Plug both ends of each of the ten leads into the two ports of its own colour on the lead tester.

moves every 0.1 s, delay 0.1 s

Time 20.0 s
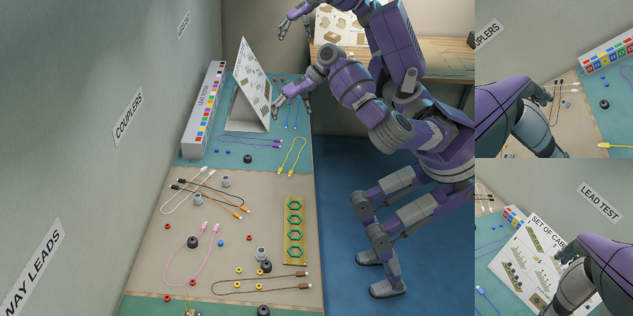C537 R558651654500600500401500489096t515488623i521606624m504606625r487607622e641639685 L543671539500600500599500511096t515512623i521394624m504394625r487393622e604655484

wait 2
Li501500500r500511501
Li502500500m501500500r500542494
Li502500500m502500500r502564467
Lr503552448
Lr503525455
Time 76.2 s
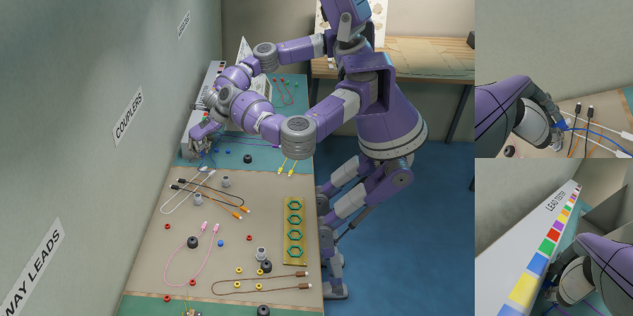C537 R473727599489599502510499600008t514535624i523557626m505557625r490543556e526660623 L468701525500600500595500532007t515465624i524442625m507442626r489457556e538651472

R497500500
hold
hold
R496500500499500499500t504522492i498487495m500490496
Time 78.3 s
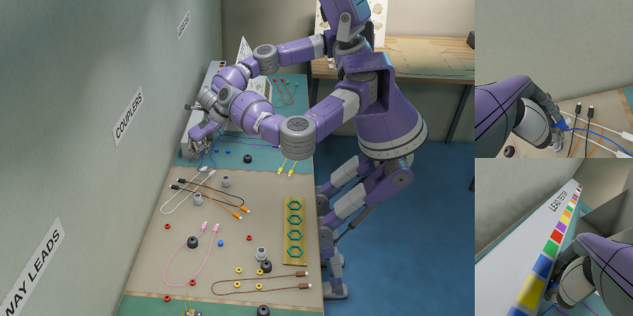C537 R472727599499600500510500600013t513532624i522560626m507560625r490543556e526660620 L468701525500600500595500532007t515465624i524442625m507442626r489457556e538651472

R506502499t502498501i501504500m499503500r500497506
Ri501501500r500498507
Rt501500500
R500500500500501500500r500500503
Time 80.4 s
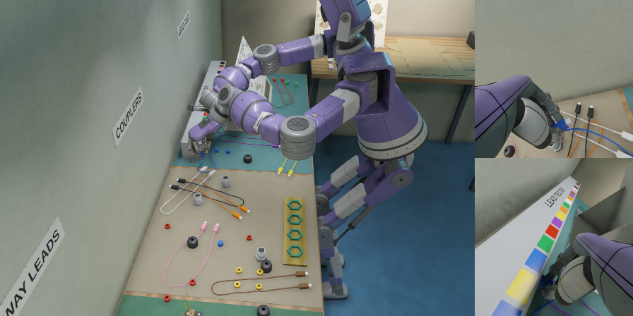C537 R474727599500600501511499599005t519534625i521557626m504551622r490540566e526661620 L468701525500600500595500532007t515465624i524442625m507442626r489457556e538651472

R492499501499499500500
R490499502
R488499502
R488499501
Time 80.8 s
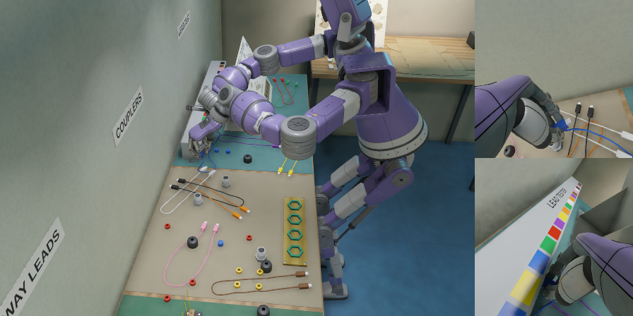C537 R473727599501600500510500599005t517535625i521558626m504551622r490540566e527661618 L468701525500600500595500532007t515465624i524442625m507442626r489457556e538651472

R487499501t503504500m501496497 Li498511496
R487499502t504505500m501493496
R486499502t506507500m501495497
Rt506510499
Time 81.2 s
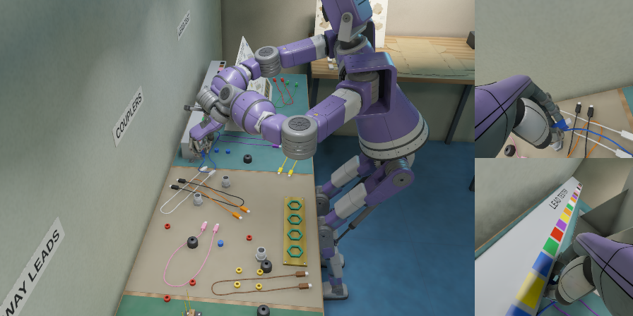C537 R472727599502600500511500599005t518535625i521559627m504552622r490540566e527661615 L469700525499600500595501532007t515465624i524442625m507442626r489457556e538651472

Rt505512498
Rt503513496
hold
Rt494500498i502497499m503503503
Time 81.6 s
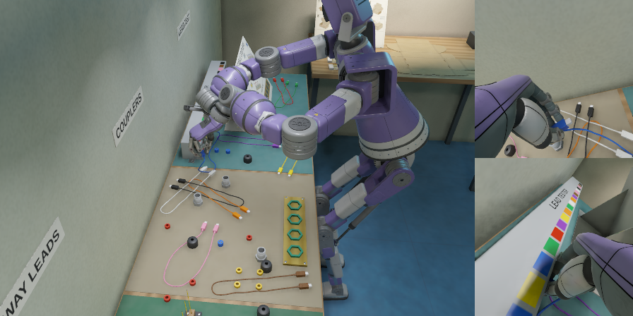C537 R472727598503600500511500599005t520537626i521560627m503554623r490540566e527661614 L469700525499600500595501532007t515465624i524442625m507442626r489457556e538651472

R489500503t494493498i502503498m504510504
R491500503t493491497i503505497m504514503
R495501503t496491498m504515503
R499499504t500496500i501502498m505516503
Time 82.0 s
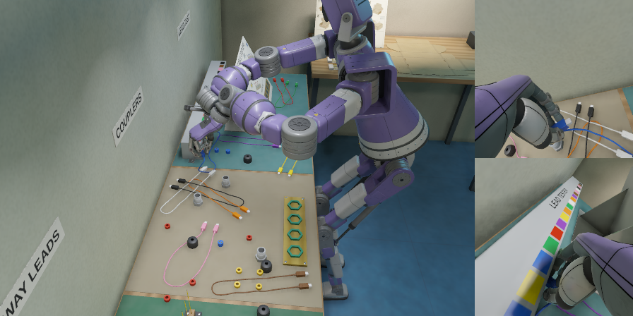C537 R472727598502600499510500599017t513529623i525565624m505558623r490540566e527661616 L468701524500600500595500532007t515465624i524442625m507442626r489457556e538651472

R503492504t502500501m505515504 L498501501
R506483504m505514503
R509477499i499499502m499499500
R508474499m497493499
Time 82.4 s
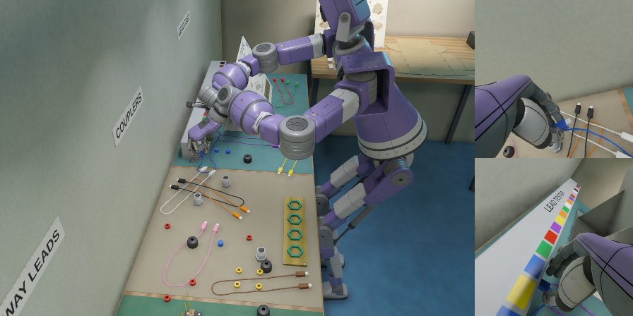C537 R474721599500600500510500599025t515529624i525566624m510573626r490540566e526658623 L468701525500600500595500532007t515465624i524442625m507442626r489457556e538651472

R506479499m497492499e497486508
R504487500m498495499e498487505
R502494500
hold
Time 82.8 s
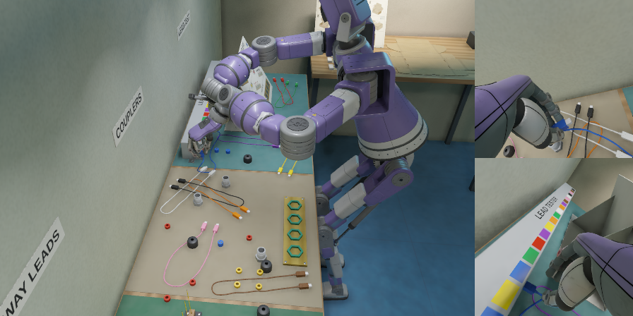C537 R476715599500600500510500599020t515529624i524565626m506565625r490540566e525653626 L468701525500600500595500532007t515465624i524442625m507442626r489457556e538651472

hold
hold
R499491500500499500500e499490501
R499480500500497500500e498479503 L500498500
R500462500500493500500e498462507 L500490500500499500500
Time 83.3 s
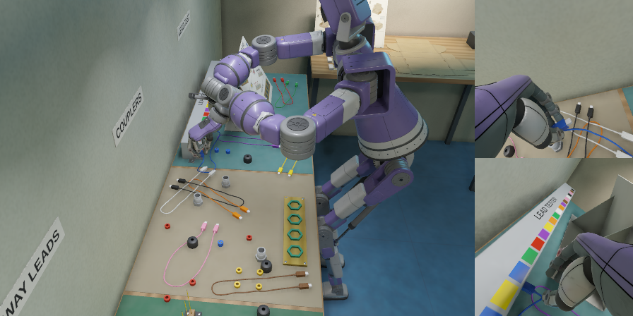C537 R476713599500600500509500600020t515529624i524565626m506565625r490540566e525649626 L468701525500600500595500532007t515465624i524442625m507442626r489457556e538651472

R501450500500490500500e500450508 L500480501500498500500
R503441502500489500500e504441509 L501465507500493500500
R506441504500489500500 L503458516500487500500
R514444509500488499500 L504473532500479500500
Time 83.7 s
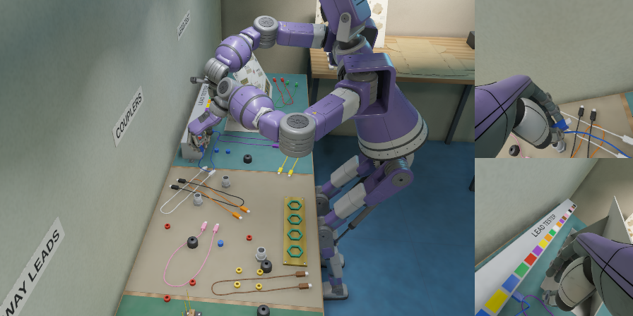C537 R477692599500600500495500600020t515529624i524565626m506565625r490540566e526628631 L468690526500600500592500539007t515465624i524442625m507442626r489457556e535646476

R523450515500488499500e519445526 L506499546500473499500e462499549
R532457522500488500500e526442532 L507518554500470499500e462498558
R540463526500489500500e532447536 L508527554500469500500e466494563
R544470527500489499500e532463541 L508531551499470500500e472493565
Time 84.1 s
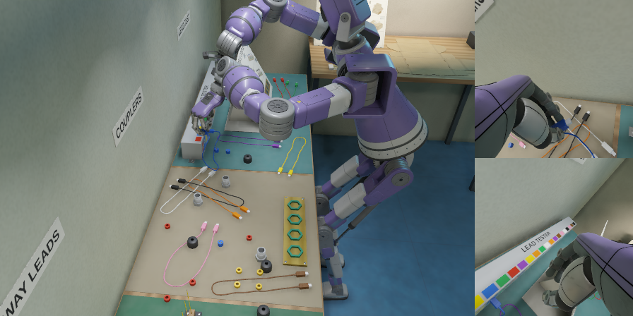C537 R488672606499600500478500598020t515529624i524565626m506565625r490540566e536608644 L471691545500600501571499570007t515465624i524442625m507442626r489457556e520645498

R544474528500489499500e533474542 L507531550499471500500e479494567
R546482529500487499500e533484546 L506531550500471500500e485496570
R545495529500485499500 L506531550500471501500e492502571
R535518523500484499500 L506532548500473501500e499512567
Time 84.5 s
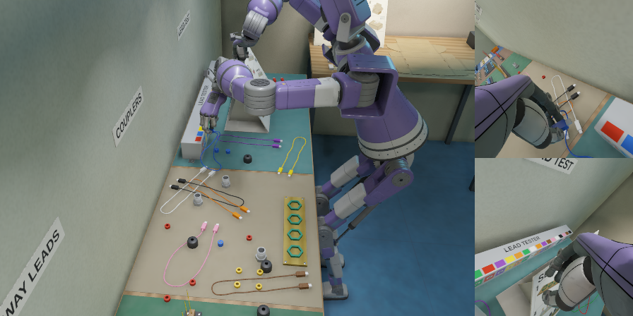C537 R506663617499600500461500592020t515529624i524565626m506565625r490540566e550600662 L474704565500600500536500593007t515465624i524442625m507442626r489457556e514644526

R521539514500486499500e503523527 L506534541500477501500e504523558
R509540505500490499500 L503534526501485500500e506524540
R502528501500494500500 L500533511501493500500
R500514499 L499530503
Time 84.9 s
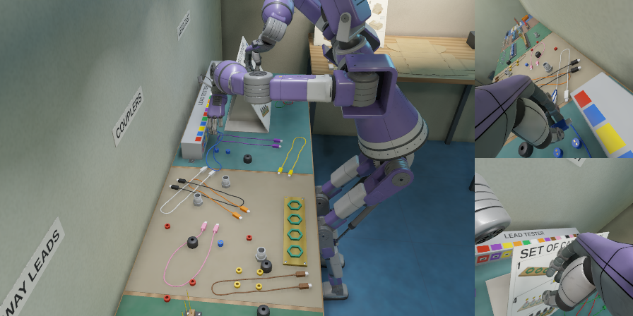C537 R514676622500600500446500584020t515529624i524565626m506565625r490540566e550607669 L476717580500600500509500600007t515465624i524442625m507442626r489457556e516653544

L499527501
L497516500
L496507500
hold
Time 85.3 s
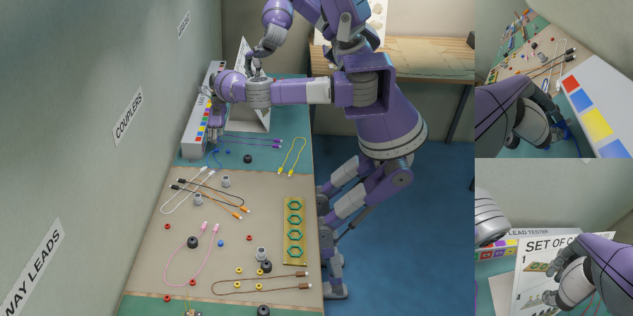C537 R514678622500600500444500583020t515529624i524565626m506565625r490540566e549608669 L475726580500600500508500600007t515465624i524442625m507442626r489457556e517657546

hold
hold
L499499500500499500500e501504500
L497500500t504480493i497511496e501506501
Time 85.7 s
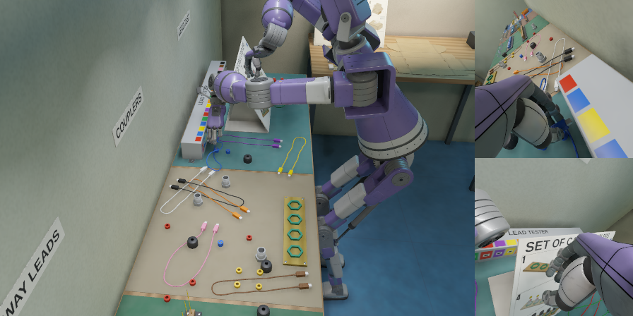C537 R514678622500600500445500583020t515529624i524565626m506565625r490540566e549608669 L474726580500600500508500600007t515465624i524442625m507442626r489457556e517658547

L496500500500498500500e502506504
L495500499500498500500e501505506
L494500499500498500500
L494501500500499501500
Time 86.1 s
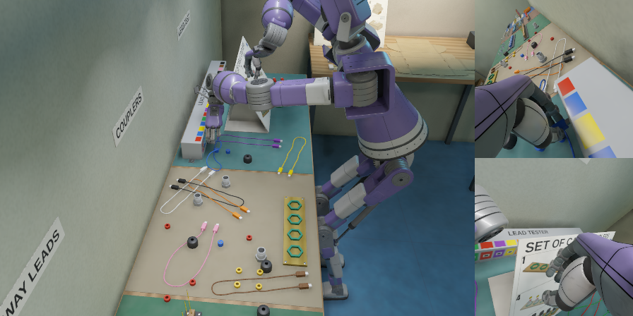C537 R514678622500600500445500583020t515529624i524565626m506565625r490540566e549608669 L472726580500600500506500600007t516465624i523442625m507442625r489457556e518660548

L496501501500500505500
L498502501501500509500
L498502500501500509500
L497502500501500507500
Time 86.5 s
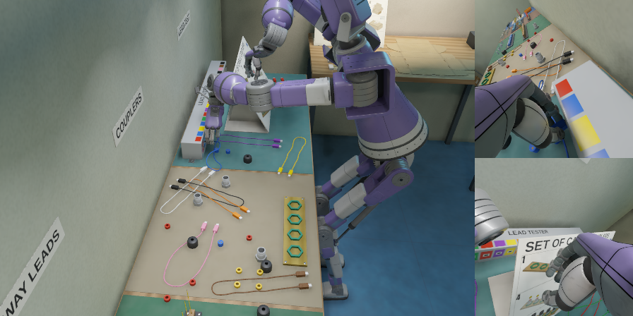C537 R514678622500600500445500583020t515529624i524565626m506565625r490540566e549608669 L472727580491600501505499600007t516465624i523442626m506443625r489457556e518660546

Le499496498
hold
L496500499500500501500t503480493m499507497
hold
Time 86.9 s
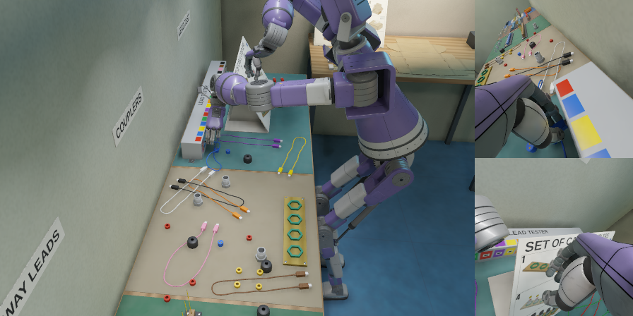C537 R514678622500600500445500583020t515529624i524565626m506565625r490540566e549608669 L472727580488599501505499600007t515465624i523442625m506443625r489457556e517659546

hold
L498500500500500499500
L500499500500500496500
L503498500499500492500
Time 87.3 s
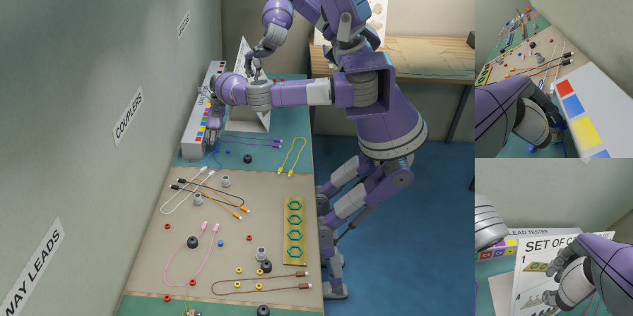C537 R514678622500600500445500583020t515529624i524565626m506565625r490540566e549608669 L472727580491600501505499600007t515465624i523442625m506442625r489457556e517659546

L506498499499500491500
L510498500499501493500
L510499499
hold
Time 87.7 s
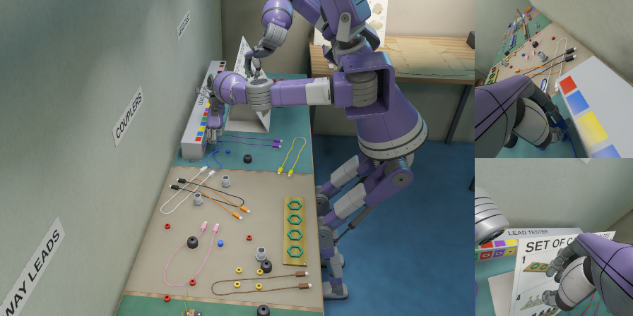C537 R514678622500600500445500583020t515529624i524565626m506565625r490540566e549608669 L475726580500600500506500600007t515465624i523442625m506442625r489457556e517659547

L500500500
Lt502480493
hold
hold
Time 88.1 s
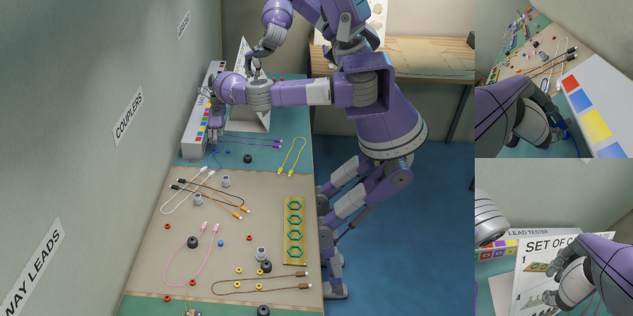C537 R514678622500600500445500583020t515529624i524565626m506565625r490540566e549608669 L475726580500600500506500600007t515465624i523442625m506442625r489457556e518659547

L498501500
L497501500501501500500
L495502500501503500500
L493501499500503501500
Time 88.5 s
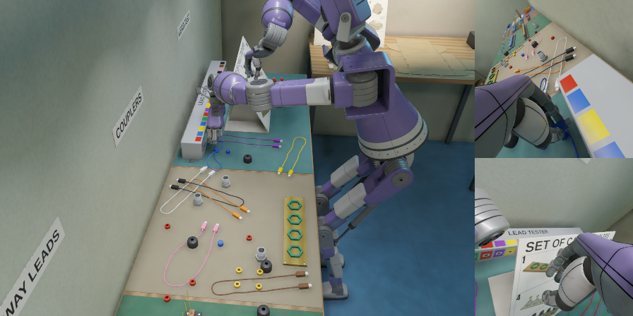C537 R514678622500600500445500583020t515529624i524565626m506565625r490540566e549608669 L474727580500600501508499600007t515465624i523442625m506442625r489457556e518659547

L492501499500503500500
L493501500500502501500t501480492i499511496
L494502501501501505500
L496502501501500509500
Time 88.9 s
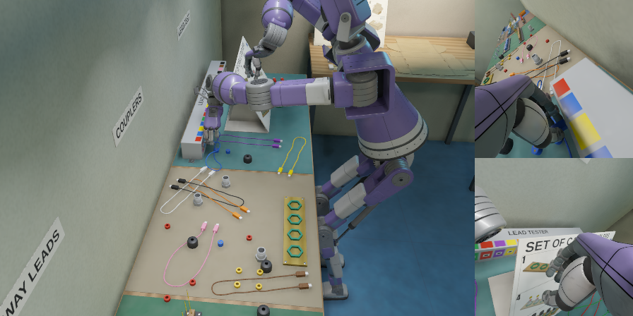C537 R514678622500600500445500583020t515529624i524565626m506565625r490540566e549608669 L471727580498600501511500599007t514465624i523442625m506442625r489457556e518660547

L497502500501500509500
L496502500501500507500
hold
L496500500500500502500
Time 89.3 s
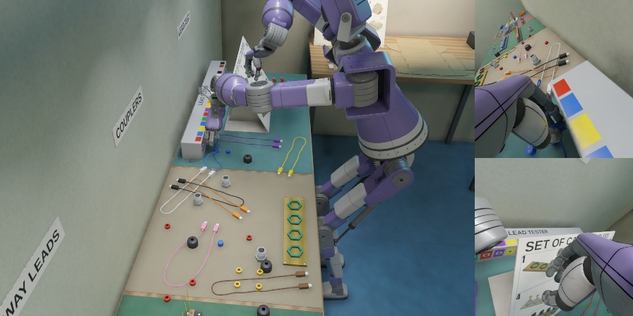C537 R514678622500600500445500583020t515529624i524565626m506565625r490540566e549608669 L471728580489599502511499599007t511464624i523442625m506441625r489457556e517660544

Lt507481493m500509496
hold
hold
L498500500500500499500
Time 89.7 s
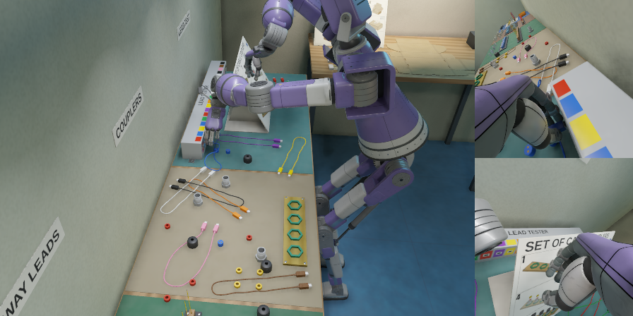C537 R514678622500600500445500583020t515529624i524565626m506565625r490540566e549608669 L471728580488599501511500599007t512464624i524442625m506441625r489457556e517660544

L500499500500500496500
L503498500500500493500
L506498500499500491500
L510498499499500493500
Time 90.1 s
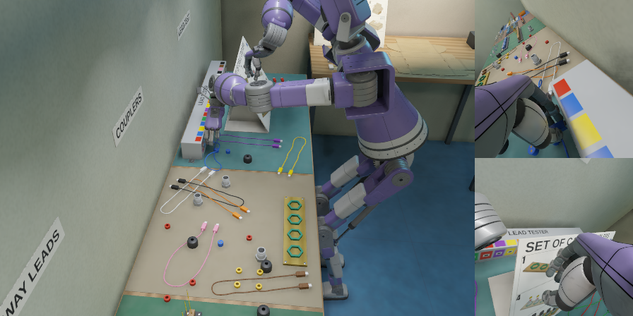C537 R514678622500600500445500583020t515529624i524565626m506565625r490540566e549608669 L472727580497600501511499599007t513465624i524442625m506441625r489457556e517660546

L510499499
Lt506480492i497512495
L500500500
hold
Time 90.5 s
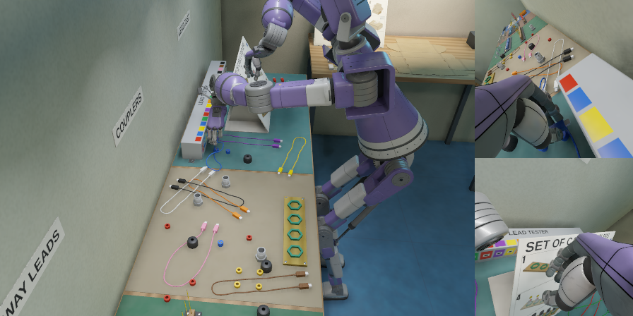C537 R514678622500600500445500583020t515529624i524565626m506565625r490540566e549608669 L475727579500600500511500599007t514464624i523442625m506442625r489457556e517660545

hold
hold
L499499500
L497499501500499500500
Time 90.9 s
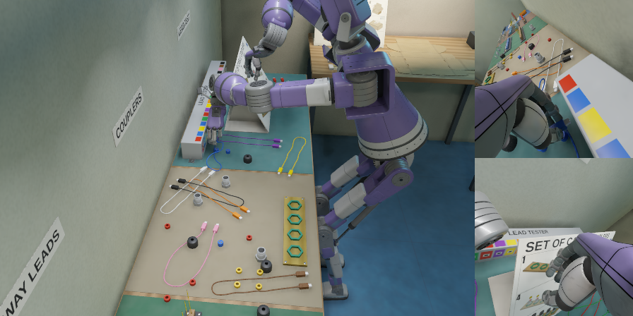C537 R514678622500600500445500583020t515529624i524565626m506565625r490540566e549608669 L475727580500600500511500599007t514464624i523442625m506442625r489457556e517660545

L495498502
L494498502499498499500
L493498502
L493500502500499501500
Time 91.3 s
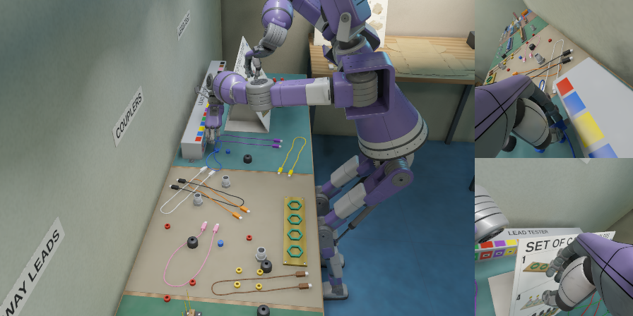C537 R514678622500600500445500583020t515529624i524565626m506565625r490540566e549608669 L472726580501600500508500600007t514464624i523442625m506442625r489457556e518660549

L495501501501500505500
L496502500501500508500
L497501500501500509500
L498501500501500507500
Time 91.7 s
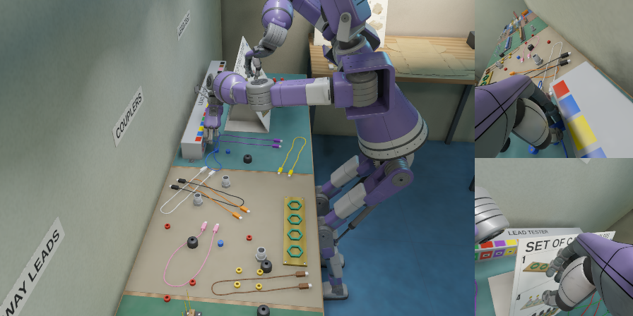C537 R514678622500600500445500583020t515529624i524565626m506565625r490540566e549608669 L471726581492600501508500600007t514464624i522442625m506442625r489457556e518660547

L498501500500500505500t507480493i499512495
L497501500500500502500
hold
hold
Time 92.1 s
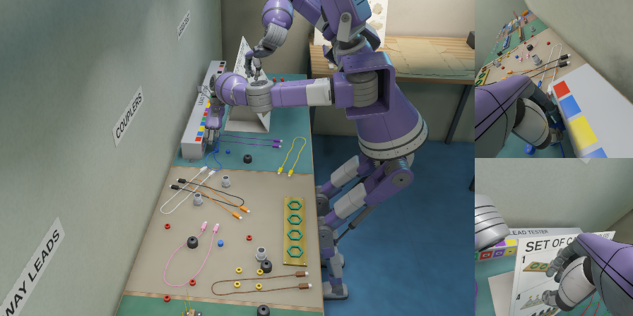C537 R514678622500600500445500583020t515529624i524565626m506565625r490540566e549608669 L470727581488599501508500600007t514465624i523442625m506442625r489457556e518660546

hold
hold
L497499500
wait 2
L497500501
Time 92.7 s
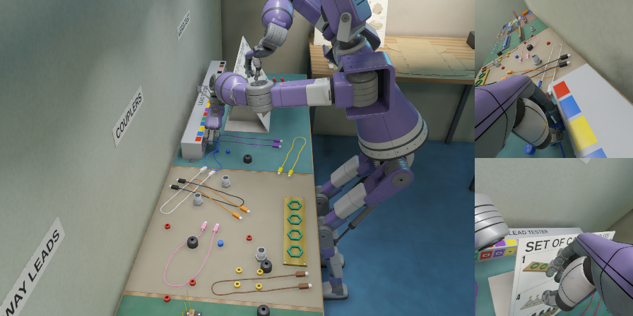C537 R514678622500600500445500583020t515529624i524565626m506565625r490540566e549608669 L470727581489599501508500600007t513465624i523442625m506442625r489457556e518660546

hold
hold
hold
L496500500500500499500t509474489i497515494m499511495
L494500501500500497500t509472488i497516493m499512495
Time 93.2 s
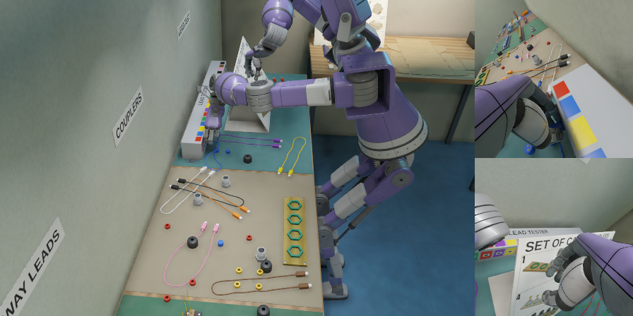C537 R514678622500600500445500583020t515529624i524565626m506565625r490540566e549608669 L470727581489599501508500600007t513465624i523442625m506442625r489457556e518660546

L492499501499500495500
L490498501499500493500
L490498501499500494500
L492499501500500496500
